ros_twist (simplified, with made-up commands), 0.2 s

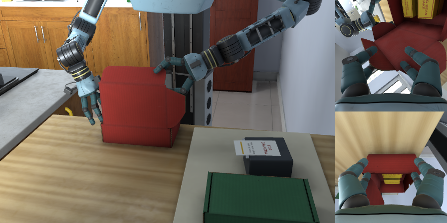R 441 -74 76, -10 38 -92, -97 -25 0, 95, tips 18 -56 131, 19 56 131, -19 56 131, -19 -57 131. L 418 155 210, 49 -77 -42, 21 56 -80, 56, tips 19 36 131, 19 -36 131, -19 -39 131, -19 29 130. Base. Camera 1336 633 616, -80 -41 -44, -44 90 -3

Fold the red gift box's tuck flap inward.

right_twist: {linear: {x: -0.002, y: 0.000, z: 0.001}, angular: {x: 0.00, y: 0.00, z: 0.00}}
right_gripper: {position: 0.096}
right_thumb: {thumb_x: 0.000, thumb_y: 0.000, thumb_z: 0.000}
right_index: {index_x: 0.000, index_y: 0.000, index_z: 0.000}
right_middle: {middle_x: 0.000, middle_y: 0.000, middle_z: 0.000}
right_ring: {ring_x: 0.000, ring_y: 0.000, ring_z: 0.000}
left_twist: {linear: {x: -0.020, y: -0.006, z: -0.121}, angular: {x: -0.01, y: 0.04, z: -0.02}}
left_gripper: {position: 0.055}
left_thumb: {thumb_x: 0.000, thumb_y: 0.000, thumb_z: 0.000}
left_index: {index_x: 0.000, index_y: 0.000, index_z: 0.000}
left_middle: {middle_x: 0.000, middle_y: 0.005, middle_z: 0.000}
left_ring: {ring_x: 0.000, ring_y: 0.011, ring_z: 0.001}
cmd_vel: {linear: {x: 0.000, y: 0.000}, angular: {z: 0.00}}
